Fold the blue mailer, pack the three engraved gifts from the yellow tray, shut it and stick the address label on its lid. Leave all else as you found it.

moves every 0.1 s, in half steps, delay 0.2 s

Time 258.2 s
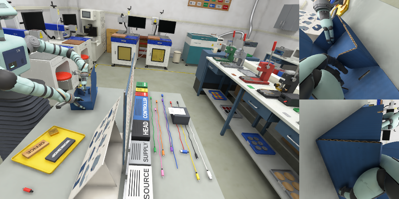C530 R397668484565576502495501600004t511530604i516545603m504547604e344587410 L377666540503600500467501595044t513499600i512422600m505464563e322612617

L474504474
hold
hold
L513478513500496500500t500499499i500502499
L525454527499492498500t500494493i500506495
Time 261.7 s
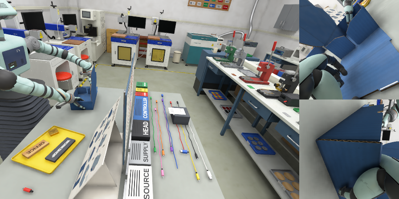C530 R397668484565576503495501600004t511530604i516545603m504547604e344587410 L383671569513596477454527584029t512490591i513433591m505464562e304619626

L498486494469500482500t502498500
L498480494472500483500
L501466490477500487500t503497499
L502452484482500490500t503496499
L503438472t503496499
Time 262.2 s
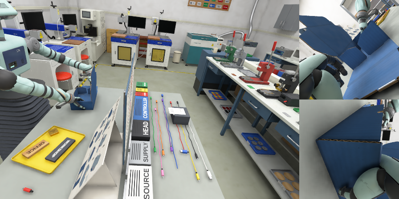C530 R397668484565576503495501600004t511529604i516545603m504547604e344587410 L383667569526584453460553574030t511491591i513433591m505464562e296629623

L505430461e513470516
L508428450501500502500t503498499
L509430441505500504500
L511438433508500504500
L512448427508500504500
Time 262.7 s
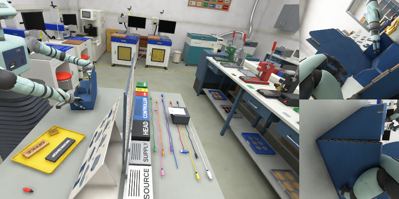C530 R397668484565576502495501600004t511530604i516545603m504547604e344587410 L384650560528582450461557572027t514487590i513433591m505464562e297624626

L512458420508500504500t501501500
L514470416508500504500
L515484414508500504500
L513496417507500503500t500502500e563476465
L508500450504498502500t499502500
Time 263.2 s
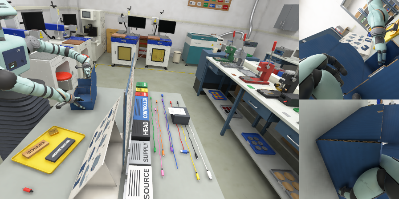C530 R397668484565576502495501600004t511530604i516545603m504547604e344587410 L388639536524587458458549577027t515488590i513433592m505464562e316610622

L502498484
L500498500500500500500t499501500
L498496501501502502500t499501500
L499488503512502507500t499501500
L499478506522504512500
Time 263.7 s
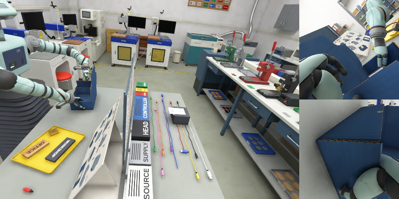C530 R397668484565576502495501600004t511530604i516545603m504547604e344587410 L389639530522589460457546578029t514489591i513433592m505464562e321608620

L498470508526506514500t499500500
L498470511529508515500
L497472517528510513500
L496474519525512512500t500499500
L496484512515508509500
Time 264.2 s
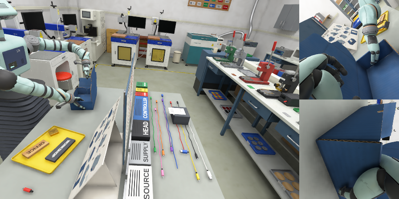C530 R397668484565576502495501600004t511530604i516545604m504547604e344587410 L388633533511597479458524588029t512490591i513433592m505464562e327597618

L498494504
hold
L500498500
hold
Le499526496
Le497550492
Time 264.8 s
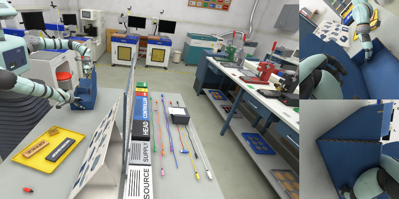C530 R397668484565576502495501600004t511530604i516545604m504547604e344587410 L387631536505599488461514591028t512489591i513433592m505464562e329591617

Le498560487
Le499560484
Le498554482
hold
hold
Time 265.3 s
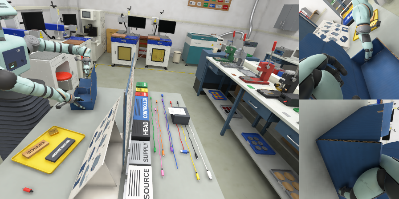C530 R397668484565576502495501600004t511530604i516545604m504547604e344587410 L387631536505599487461514591028t512489591i513433592m505464562e328606614

hold
Li500499501
Lt501503505i500495507m499499507
Lt502510511i501487512m499493524
Lt500517512i502485511m498470539
Lt498518507i504485505m499451534
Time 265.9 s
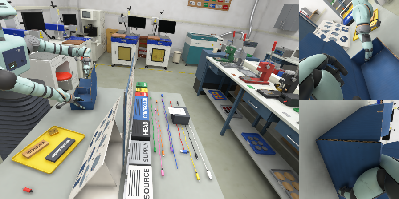C530 R397668484565576502495501600004t511530604i516545604m504547604e344587410 L387631536505599488461514591032t513490593i513429596m505464566e328607613

Lt499512503i504492502m499454519
Lt500506500
Li501499500m500489500
hold
Lm500498500
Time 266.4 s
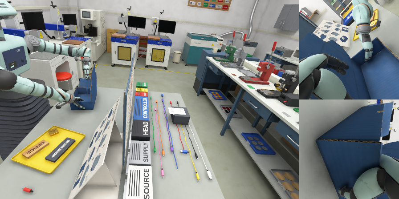C530 R397668484565576502495501600004t511530604i516545604m504547604e344587410 L387631536505599488461514591081t513510603i518411604m503412606e328607613

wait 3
L488506544502504492500t500490501i500509501m500505499
L476514587504508481500t500485501i500515501m500511499
L472518602505508478500t500485501i500515501m500512500
L472518602506508480500t500487500i500512500m500513500
L473518601506508480500t500494500i500505500m500513500
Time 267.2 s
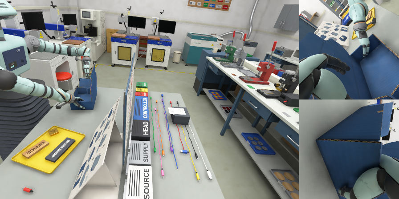C530 R397668484565576503495501600004t511530604i516546604m504547604e344587410 L385632545512599489465515592073t513502604i517419605m504415605e321608620

L475520600506508480500t500495500i500505500m500505500e419512537
L478528594505508482500m500505500e425516528
L482538581503508483500t500494500i500503500m500499500
L489548563501506487500t500499500i500501500m500502500
L495556544497502492500t500496500i500503500m500502500
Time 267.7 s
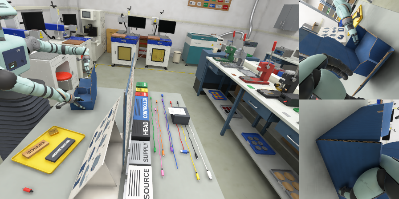C530 R397668484565576502495501600004t511530604i516545604m504547604e344587410 L379640575532594491476518596046t513490604i517432605m504430605e295611633

L500564526496502493500t500501500i501500500
L502564513494502494500
L505554485489504495500i500499500
L510536457485506495500
L513500444485506495500
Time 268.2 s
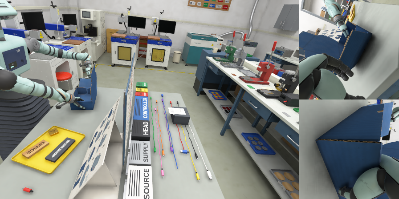C530 R397668484565576502495501600004t511530604i516545604m504547604e344587410 L378654584539591486481523595043t513488604i518433605m504432605e289621631

L513466439488504496500
L512452435493502497500
L513448432
L513454429500500500500
L512464430504498502500
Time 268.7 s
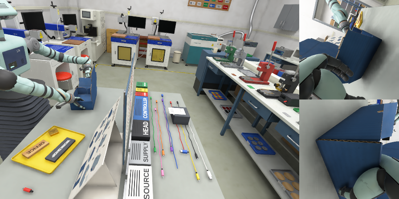C530 R397668484565576502495501600004t511530604i516545604m504547604e344587410 L381653569541587474486534593044t513489604i518433605m504432605e294627626

L511474433507498503500
L511484437508498502500
L512494442508496502500
L513500446506496501500m500499500
L510510450506498501500
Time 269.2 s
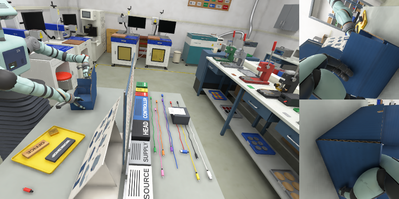C530 R397668484565576502495501600004t511530604i516545604m504547604e344587410 L385645550540589479484530594043t513489604i518433605m504433605e307623622

L509520456506500501500
L509528463503500501500i500497500
L508534473
L507538481503498501500i501494500
L505540489i501495500
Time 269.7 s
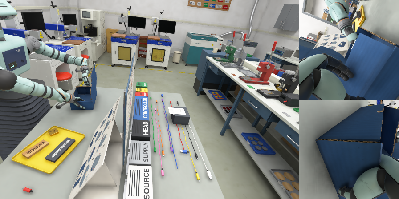C530 R397668484565576502495501600004t511530604i516545604m504547604e344587410 L387649538539591484482525595042t513489604i517437605m504432605e315626615

L502536496509496503500
L502532499518494505500i501498501
L501524494524492508500
L501516494530488509500i500501501
L501512494533488510500i500502500
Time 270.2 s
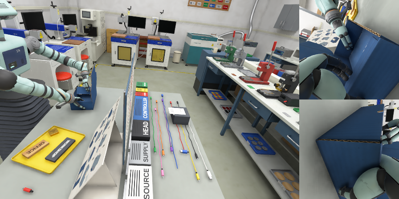C530 R397668484565576502495501600004t511530604i516545604m504547604e344587410 L388659535537592492478517596045t513489604i518429605m504432605e316629610

L501508494532488508500t500497500i499501500m500501500e535490470
L501504497520492506500t500492500i500503500m500502500
hold
Lt500493499i500504500m500503500
hold
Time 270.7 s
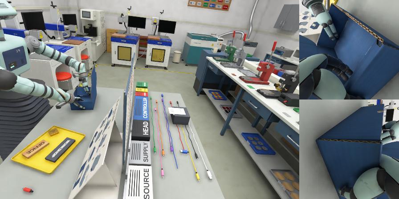C530 R397668484565576502495501600004t511530604i516546604m504547604e344587410 L388663535530593519468491594044t513487605i518430606m504432605e324627605

Lt501496500i500502500
L502498499t501498500
L502502499t501490498i500506499m500504499
L501510502501500497500t501487498i500507499m500504499
L499516503501500494500t501485497i499508499m500505499
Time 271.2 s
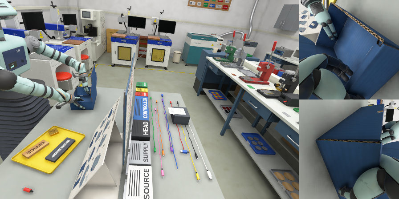C530 R397668484565576502495501600004t511530604i516546604m504547604e344587410 L389663535530593519468490594042t513486605i518431606m504434605e324626604

L499518503503500493500t501484497i499507499m500505499
L499516503503500493500t502484497i500507499m500505500
L499514503500502493500t503483496i500506499m500504500
L498512504494504494500t503483496i500506499m500504500
L498508504487506494500t504482495i500506499m500504499
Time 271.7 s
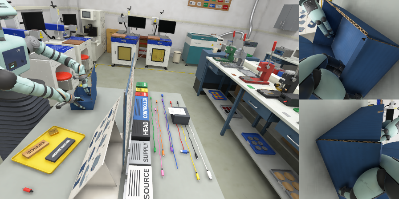C530 R397668484565576502495501600004t511530604i516545604m504547604e344587410 L389666536535591521468491594028t512480604i517440604m504440604e322629605

L499506503484508494500i500506499m500504499
L498504501485506495500t504483496i500507499m500504499
L498502501488504496500t504481495i500509498m500507499
L498504501489506498500t505480494i500510497m500507498
L498504501489506498500t505479493i500512497m500509497
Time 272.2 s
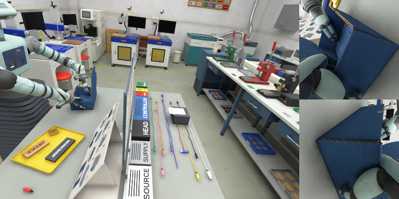C530 R397668484565576502495501600004t511530604i516545604m504547604e344587410 L388666537540591508473503596023t511476603i517441605m503441604e317630609

L498504501491504497500t505479493
L497502499491504497500t505478492i499512497
L496502501489506498500t505478492m501509497
L497504502489506498500t506477491i499513496
L497504502488506496500t506477491i500514496
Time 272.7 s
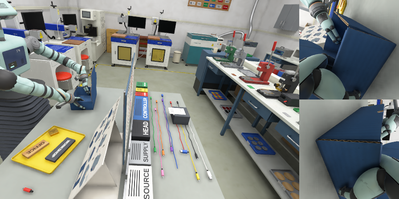C530 R397668484565576502495501600004t511530604i516545604m504547604e344587410 L388666538543590498478513597020t511474603i517442605m503442605e314631611

L497502502486506497500t506477491i500515495m500510496
L497502502486506497500
L497504502486506497500
L496502501485508495500
L496502501484508494500
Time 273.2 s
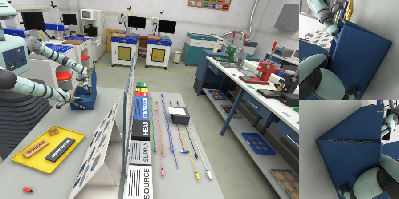C530 R397668484565576502495501600004t511530604i516545604m504547604e344587410 L388667539545588486483524596013t512470602i517445604m503444604e310631613

L496502501482508495500m501508497
L497502499486506497500t505483493
Lt506482492i500509497
Lm500506497
hold
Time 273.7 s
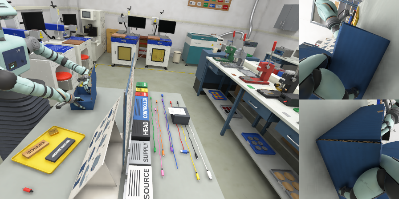C530 R397668484565576503495501600004t511530603i516546604m504548604e344587410 L387667539547584474489535593010t512470602i517448603m503447604e307633614

hold
L500498500500500500500
hold
hold
hold
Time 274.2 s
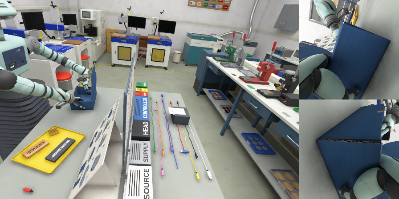C530 R397668484565576503495501600004t511530603i516546604m504548604e344587410 L388666539547585477487533594010t513469602i517447603m503447604e308632614

L500498500500500500500
hold
hold
hold
Lt503488495i500506498m501505497
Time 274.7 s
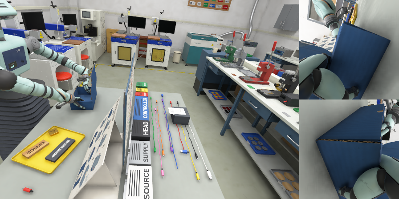C530 R397668484565576503495501600004t511530603i516546604m504548604e344587410 L388666539547586478487532594009t513469601i517447603m503446604e308632615

Lt501496499i500502499m500502499
Lt500501500i500499500m500499500
Lt500501500i500499500m499499500
Lt500502500i500498500m500498500
Lt500502500i500498500m500498500
Lt500508501i500494501m500495501
Lt501511502i500491502m500495501
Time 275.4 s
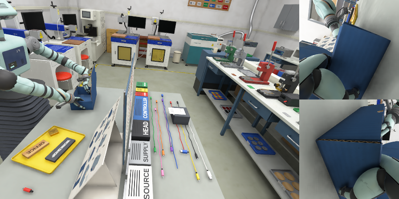C530 R397668484565576503495501600004t511530603i516546604m504548604e344587410 L388666539547585477487532594014t512471602i517445603m503445604e308632614

Lt501510502i500490502
Li501492501m501497501
Lt500503501i501494500
hold
hold
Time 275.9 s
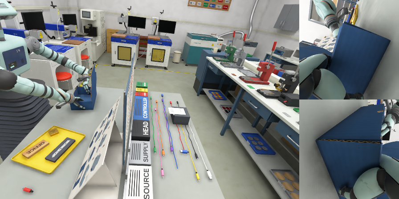C530 R397668484565576503495501600004t511530603i516546604m504548604e344587410 L388666539547585477487533594033t513482604i517433606m503439605e308632614

Li500501500
hold
L499500498503498501500t500496500i500499500m500504500
L498502494512494504500i500499500m500505500
L498502489523490509500t500496500m500506500
L500502488527488508500t500496500m500506500
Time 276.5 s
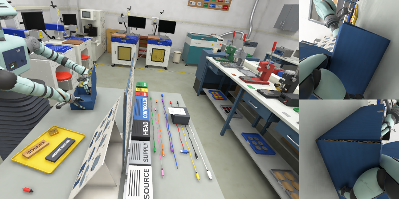C530 R397668484565576503495501600004t511530603i516546604m504548604e344587410 L388667539547585477486532594036t513483604i518431605m504438606e308632614

L501500487527488508500m500506500
L502500489527488508500t500497500m500506500
L503500491527488508500t500499500m500500499
L503500491527488508500t501489497i499508499m500503498
L502500489524488508500t502477492i499516498m500506497
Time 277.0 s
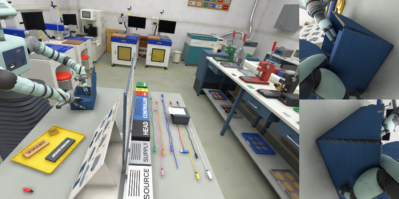C530 R397668484565576503495501600004t511530603i516546604m504548604e344587410 L387668537541591503475508596027t513478605i518430605m504447606e315629611

L499500491515492505500t503471488i499520497m500510496
R498510504503500493500 L499500491t503475489m500512495
Lt503477490
L501498490i500503499m500510496
L498496489500500500500
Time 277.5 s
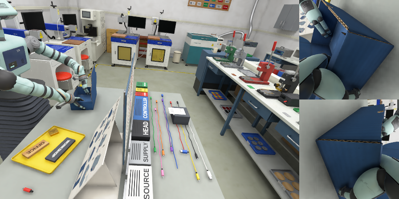C530 R397668484565576503495500600004t511529604i516545603m504547604e344588409 L388668538537591520468492595012t512471603i517447603m504447605e320628608

L498496489497500499500
L498496489494502499500
L497496492493502497500m501507497
L497496492493502497500
L497494492493504497500t504473488i500506498m501512497
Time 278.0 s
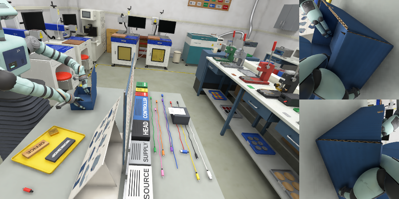C530 R397668484565576503495500600004t511529604i516545603m504547604e344588409 L388668538537591517469494595008t512471603i517450602m503450604e319628608

L497494492492504498500
L497496492492504498500
L497496492492504498500t505473487
L497494492492504498500
L497494492491504497500i500502499
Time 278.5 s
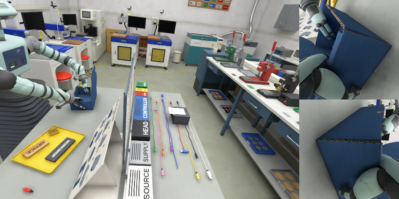C530 R397668484565576503495500600004t511529604i516545603m504547604e344587409 L387668538539591511472501596005t512470603i517453601m504452605e317628610

L497496492491504497500
L497496492492504498500
L497494492492504498500
L498494494491504497500
L498494494491504497500
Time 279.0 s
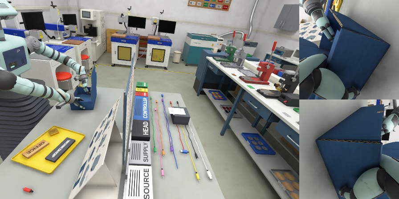C530 R397668484565576503495500600004t511529604i516545603m504547604e344587409 L387668538541591504475507596005t512470603i517453601m504452606e315629612

L496496493492504498500m500510494
L497496495492504498500t506473486
L498494494489504498500
L498494494491504497500
L497494495491504497500
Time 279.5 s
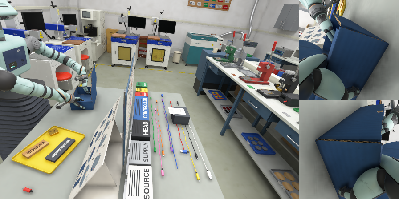C530 R397668484565576503495500600004t511529604i516545603m504547604e344588409 L387668539543590497478514597005t512469603i517452602m505452606e313629613

L497494495491504497500
L497496495491504497500
L498496497489504495500
L498494497489504495500i500503499
L498494494491504497500m499511494
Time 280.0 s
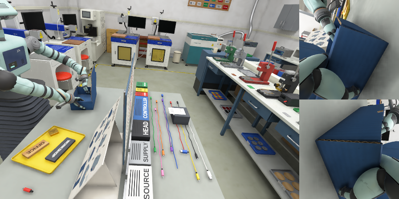C530 R397668484565576503495500600004t511529604i516545603m504547604e344588409 L387668539544589490481520596005t513469603i517452602m505452605e311629615

hold
hold
L498494494498500497500
L500494493509496492500
L503494493522490486500
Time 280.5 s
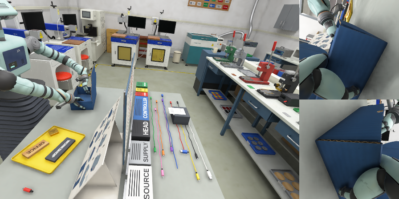C530 R397668484565576503495500600004t511529604i516545603m504547604e344588409 L386668539545588485483525595005t512469603i517452602m503452605e310629615

R498510501 L503494493527488480500
L504494492528486477500t504475487
L507494493528486474500e487546466
L506494494526486474500e486544464
L503494498515490483500e489528476
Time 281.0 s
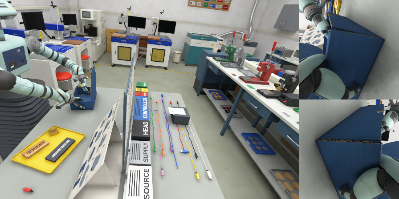C530 R397667484565576503495500600004t511529604i516545603m504547604e344588409 L387667539555583506477508597005t515468603i517451602m503451606e310633612

L502494499506496491500
Lt500475487m501513493
hold
hold
R499506506
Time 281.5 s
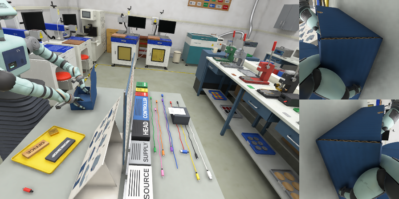C530 R397667484565576503495500600004t511529604i516545603m504547604e344588409 L388666539562576519471499596005t516468603i517451602m503451606e309638608

R498500504 Lt499475487i500503499
R494500502499502496500 L502498499501502494500
R489502498501506497500 L501496494499506496500
R482502495502508499500 L500496493499508496500
R476502492501510497500 L499496491499510496500
R473502492501512497500 L500496488499512496500
